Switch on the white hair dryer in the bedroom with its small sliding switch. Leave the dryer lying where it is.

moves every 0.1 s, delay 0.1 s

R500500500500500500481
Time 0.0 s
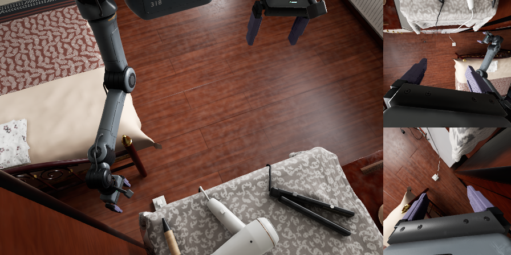C564 R434796312517598491479494402094e437725404 L549636368489598486401487489094e589576448

R500496501500501500500 L500501497499501500500
R500489502500502499462 L500503492499502500500
R501480503499503497500 L500506485498504501500
R502471504498505496460 L500510479496507501500
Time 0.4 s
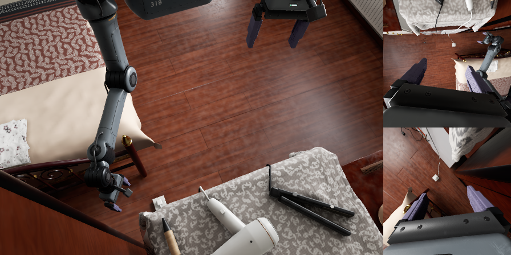C564 R434792312518598490477494403090e438725405 L549637366488598485401487492094e589576447

R504463506498507495460 L499513473495508501500
R506457506498509495469 L499516469494509501500
R506467504498507496500 L499512476495508500500
R503486502 L500505489
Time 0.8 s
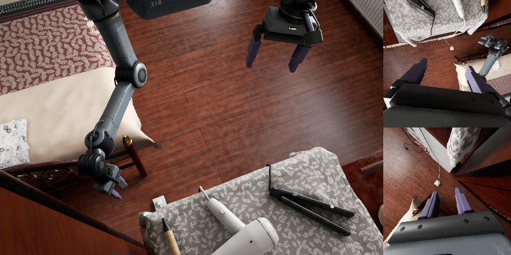C564 R436775314523596484466493406038e447725410 L549643354485597480401485506094e590580440

L500501498
hold
hold
hold
hold
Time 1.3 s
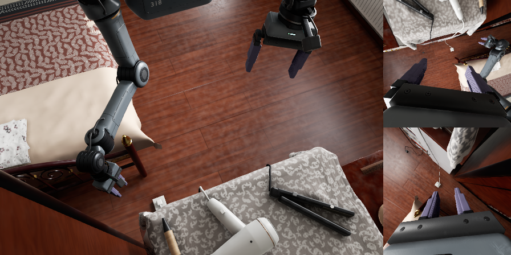C564 R436774315524596484465493407038e449725411 L549644352485596479401486507094e590581439

R503489501499502498481e499500500 L500504492499502501500
R508470504498506496500 L499512478496507501500
R516453507497510494462 L498518469494510501500
R520452507497510493500 L497520467493510501500
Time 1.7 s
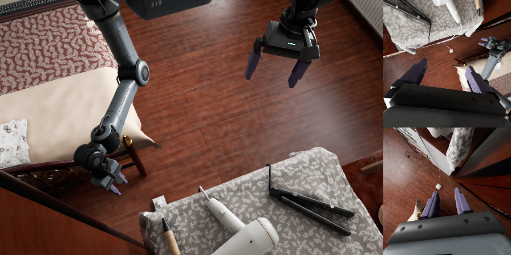C564 R438765316527594480459492409034e449725411 L548647346482595476402485515094e590582436

R521456506498509494500 L496521468493510501500
R523456505498509494500 L497521468493511501500
R525458505497508494500 L497522469494511501500
R529459504497507494500 L496522470494510501500
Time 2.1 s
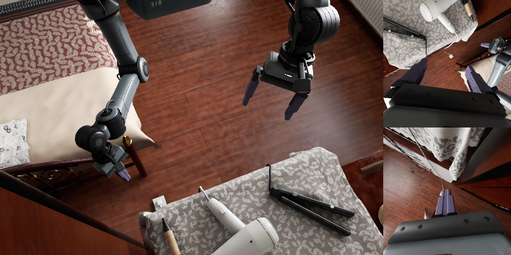C564 R448745318532591472445493417000e449726415 L547657332476592471406486532094e589589427

R531461503498507495500 L496522471493511502500e498515483
R533463502499507495500 L495523471493511502500
R535466502499506495500 L496523472493511501500
R538467502498504495500 L495523473493511501500
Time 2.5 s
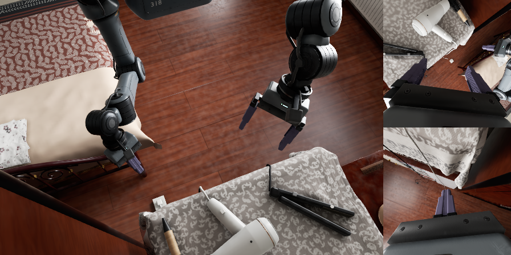C564 R462728319535587465436495423000e446726414 L544667319468589467414487549094e588596418

R540469501498504496500 L495524474493511501500
R541471500499504496500 L495525475493511501500
R541474500499504496500 L494525475493511501500
R543476500499503496500 L494525476494511501500
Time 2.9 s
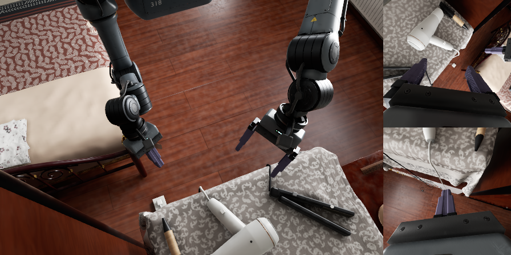C564 R480714319537584460431497428000e443725408 L542678307461585464424492564094e585606410

R542479499499503497500 L494525479494510501500
R540483499499503497500 L494523481494509501500
R535487499500502497500 L495521484495508501500
R529491499500501498500 L496517488496506501500
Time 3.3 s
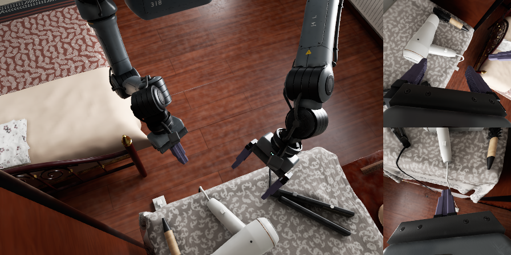C564 R498706319539582457427499431000e444722399 L539689298454581464435497576094e581616402

R522495498499501498500 L496513491497505500500
R515499498 L497509494498503500500
R509500499 L498505496498502500500
R503500499 L500502498
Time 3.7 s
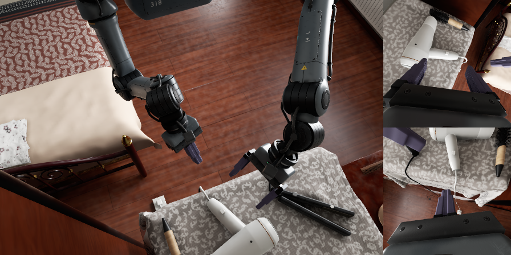C564 R507704318540581457426500432000e448719395 L537694294451579464440500580094e578623398

R500501500500501500500
hold
hold
B504500500
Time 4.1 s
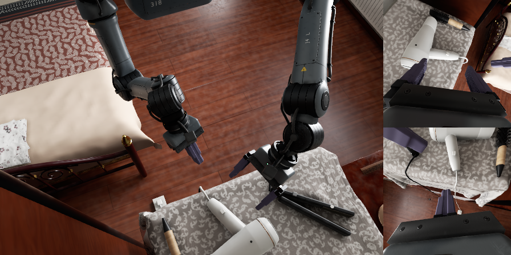C564 R508704318539581456426500433000e448719395 L537694294451579463441500581094e578623398

B516500500
B532500500
R501498497 B544500500
B549500500
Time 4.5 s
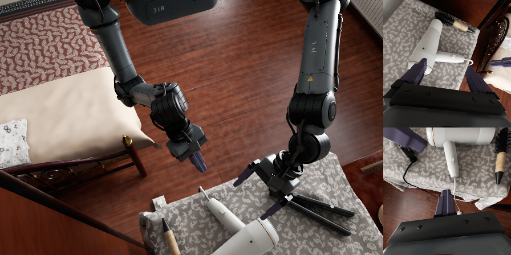C564 R511704309539581456426500433000e450719388 L541694285451579463441500580094e580623392

B545500500
B535500500
B519500500
hold
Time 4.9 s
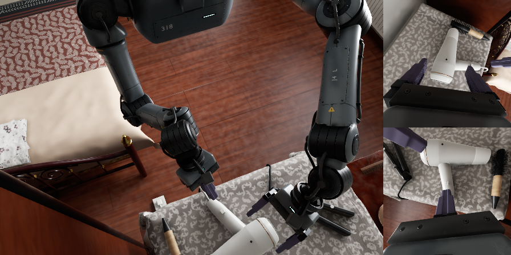C564 R517704291539581456426500433000e457719370 L547694267451579463441501581094e587623373

hold
hold
hold
hold
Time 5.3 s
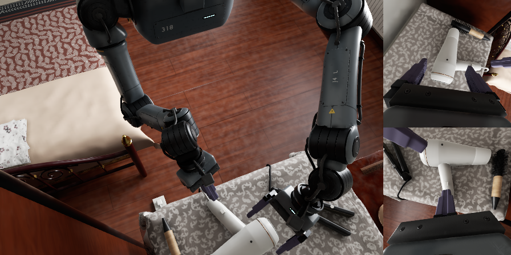C564 R517704292539581456426500433000e458719369 L547694268451579463441500581094e587623372

hold
R500502500 L497506497
R501505499 L493513495
R502508498 L488520493
R503510498 L487524491
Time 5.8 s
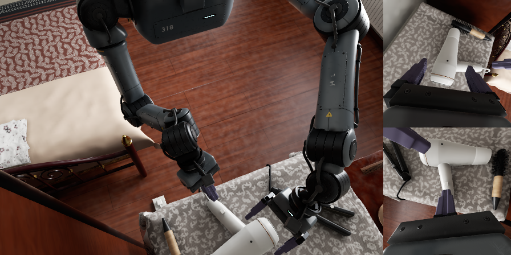C564 R517705292539581456426500433000e458719369 L545697267451579463441500581094e586626371

R503513497 L488524491
R503514497 L490522493500500500462
R503515496 L493517495
R504514496 L496511497
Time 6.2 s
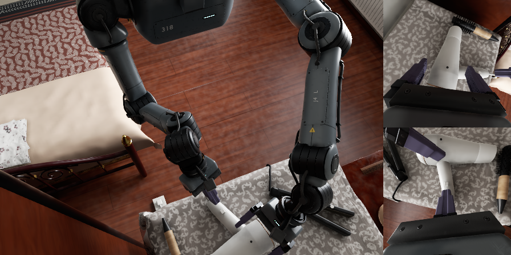C564 R519711290539581456426500433000e460720373 L540707263451579464441500581094e579634367

R505511496 L499505498
R504508496
R503505497
R503503497 L499501500
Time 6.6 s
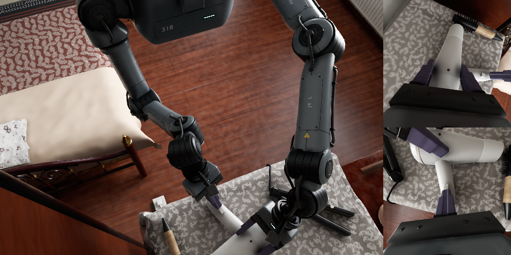C564 R521716288539581456426500433000e463721376 L539710262451579464441500581063e577637366

R504501496
R505499495 L499502500500500500504
R505499494
R506498494
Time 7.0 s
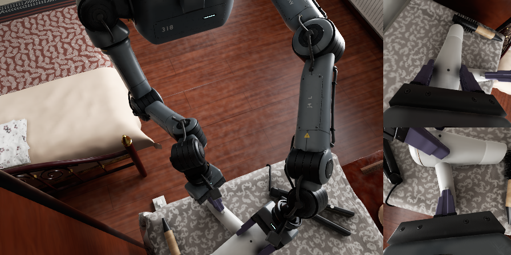C564 R522717287539581456426500433000e465720375 L539710262451579464441500581063e577637366

R507498493
R507498493
R507499493
R507499493 L499502501500500500504
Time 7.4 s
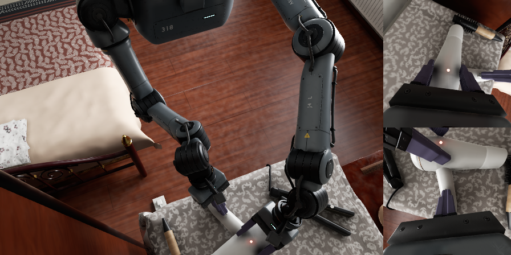C564 R525716284539581456426500433000e467718373 L539710262451579464441500581062e577637366

R506499494
R505499495
L498503502
hold
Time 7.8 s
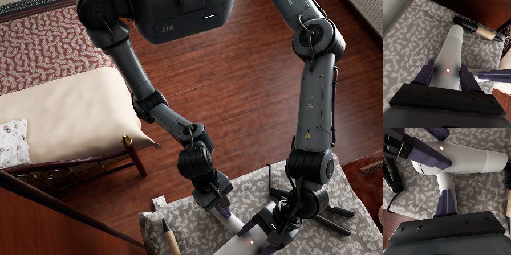C564 R527715282539581456426500433000e469717371 L540710262451579463440501580061e577637366

R502501498
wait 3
R500498501 L497503503501501500533
R497494503
R493490507 L498503502
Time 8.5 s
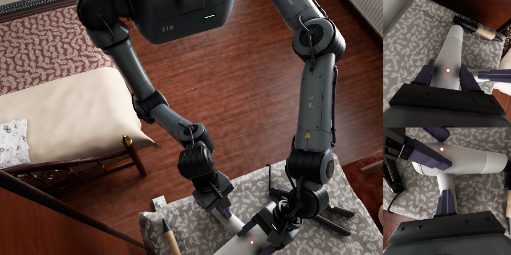C564 R527714282539581456426500433000e469716371 L540710262451579463441500581061e577637366

R490486511500499499540 L499502502
R488482513500499500540 L501492500
R487479514500500500540 L505483501
R486477514500500500540 L512474503
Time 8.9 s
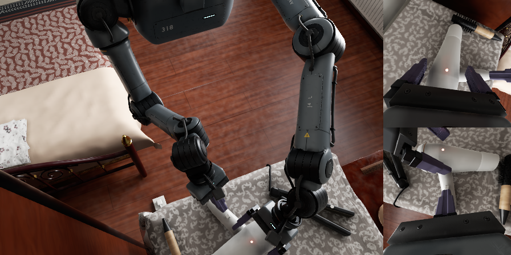C564 R523708286540581456426500432000e464717369 L539709262450579464441500581094e578636366

R487478514501500500540 L519469505
R488479513501500500540 L528467505
R488480512500500500540 L534470505
R490483511500500500540 L534476505
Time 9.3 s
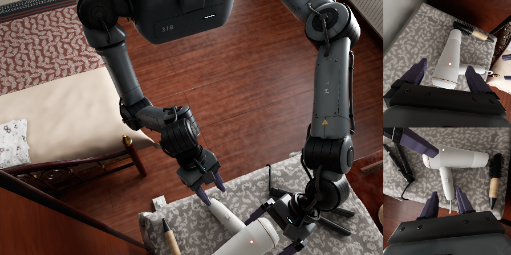C564 R517698292540581457426500433051e457717364 L548696264451579464441500581094e584628370

R492487509500500500529 L530482504
R494491506 L523488503
R496494503 L516493502
R499497501 L508497500
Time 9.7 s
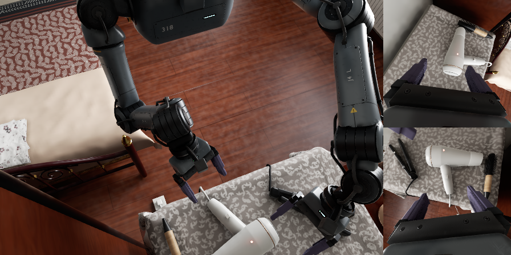C564 R513692297540581456426500432094e454716361 L561687266450579464441500581094e589623373

R500499501
hold
hold
hold
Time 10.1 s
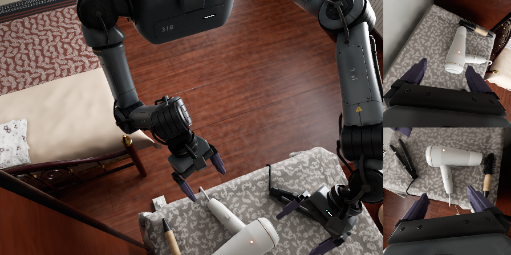C564 R513691297540581456426500433094e453716361 L563687266450579464441500581094e589623373

hold
hold
hold
hold
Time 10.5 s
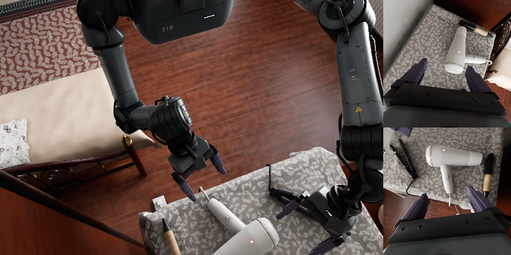C564 R513691297540581456426500432094e453716361 L563687266450579464441500581094e589623373

hold
hold
hold
hold
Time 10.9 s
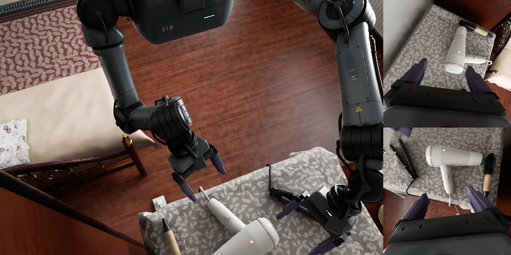C564 R513691297540581456426500432094e453716361 L563687266450579464441500581094e589623373

done
